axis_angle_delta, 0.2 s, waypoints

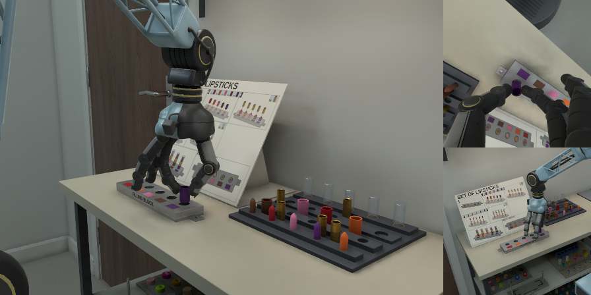R 531 168 62, -3 5 -100, -46 89 5, 16, tips 0 -22 175, 30 95 176, 0 18 177, -30 94 176. Camera -8 -517 327, 67 71 -21, 73 -69 0

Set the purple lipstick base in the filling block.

position: 0.0 0.0 -0.7; gripper: 0.2; thumb: 0.0 0.8 -0.3; index: 0.0 0.0 0.0; middle: 0.0 -1.3 -0.4; ring: 0.0 0.0 0.0
